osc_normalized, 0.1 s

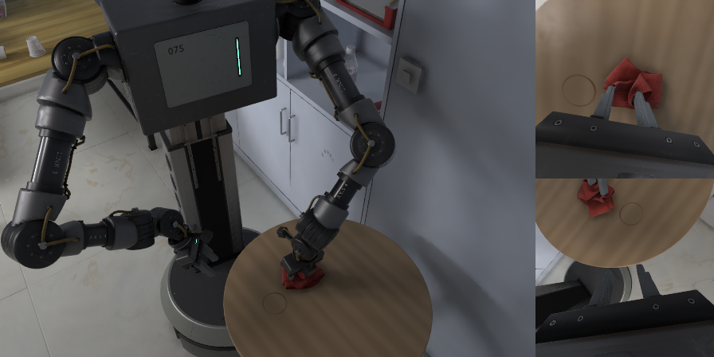R 284 -107 743, 22 42 -88, 89 -47 0, 41. L 369 117 677, -25 -3 -97, -12 99 0, 35. Base. Camera 1042 -247 1818, -65 28 -70, 42 91 -3

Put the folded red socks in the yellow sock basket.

[0.000, 0.000, 0.000, 0.000, 0.000, 0.000, 0.26, 0.007, -0.055, -0.007, 0.000, 0.000, 0.000, 0.42, 0.000, 0.000, 0.000]
